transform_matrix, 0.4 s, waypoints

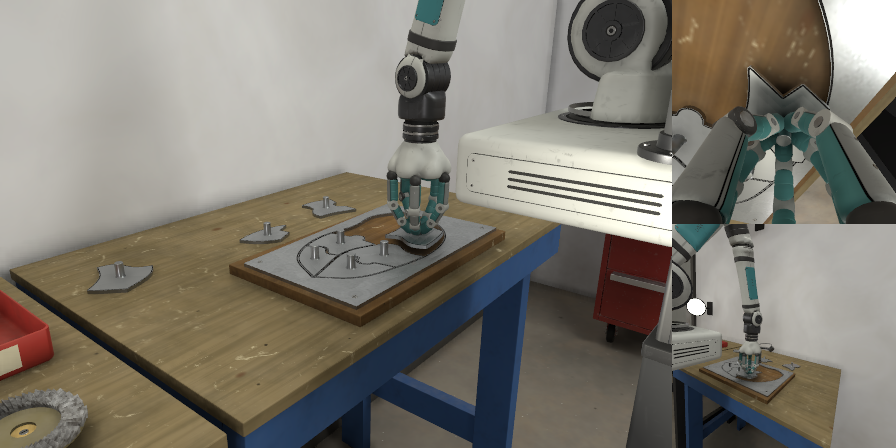R 373 -19 57, 0 1 -100, -90 44 0, 9, tips 0 -12 146, 12 -4 146, 7 10 146, -8 10 146, -12 -4 147. Base. Camera -162 757 380, 65 -69 -32, -73 -68 -1
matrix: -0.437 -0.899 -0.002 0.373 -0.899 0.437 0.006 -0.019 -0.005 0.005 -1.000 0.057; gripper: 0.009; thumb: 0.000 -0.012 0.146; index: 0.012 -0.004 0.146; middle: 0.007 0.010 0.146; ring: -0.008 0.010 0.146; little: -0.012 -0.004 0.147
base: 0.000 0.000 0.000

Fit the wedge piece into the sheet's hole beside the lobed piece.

matrix: -0.434 -0.901 -0.002 0.373 -0.901 0.434 0.003 -0.018 -0.002 0.003 -1.000 0.052; gripper: 0.000; thumb: 0.000 -0.006 0.142; index: 0.000 0.000 0.139; middle: -0.001 -0.001 0.139; ring: -0.002 0.002 0.141; little: 0.003 0.001 0.138
